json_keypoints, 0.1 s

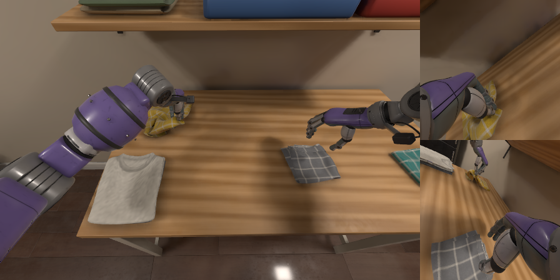R 487 -342 903, 1 1 -100, 70 71 2, 54, tips 15 12 124, 21 82 125, 4 82 125, -12 82 121. L 601 106 894, 2 0 -100, -100 6 -2, 0, tips 13 -41 125, 21 -45 124, 4 -53 126, -12 -47 122. Base. Head 0 52. Camera 159 0 1316, 62 0 -78, 0 -100 0
{"right": {"points": [485.1, -343.0, 1022.5, 460.6, -368.2, 901.9, 512.5, -315.3, 903.1], "thumb": [14.7, 12.5, 124.0], "index": [20.9, 81.6, 125.4], "middle": [3.7, 81.6, 125.4], "ring": [-12.2, 81.8, 121.4]}, "left": {"points": [599.2, 106.3, 1014.1, 591.1, 106.6, 893.9, 611.1, 105.3, 894.2], "thumb": [12.6, -41.4, 124.6], "index": [20.8, -45.5, 123.9], "middle": [4.2, -53.5, 125.6], "ring": [-12.4, -46.8, 122.1]}, "base": [0.0, 0.0, 0.000], "head": [0.001, 0.899]}

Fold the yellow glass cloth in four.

{"right": {"points": [485.1, -343.0, 1022.6, 460.7, -368.2, 902.0, 512.5, -315.4, 903.2], "thumb": [14.6, 11.7, 124.0], "index": [20.8, 82.2, 125.3], "middle": [3.7, 81.2, 124.7], "ring": [-12.0, 81.1, 122.0]}, "left": {"points": [591.1, 100.8, 1033.9, 583.1, 101.2, 913.8, 603.0, 99.6, 914.1], "thumb": [18.2, -71.5, 110.5], "index": [19.0, -32.0, 116.8], "middle": [4.2, -43.5, 120.6], "ring": [-12.3, -46.5, 122.0]}, "base": [0.0, -0.3, 0.000]}
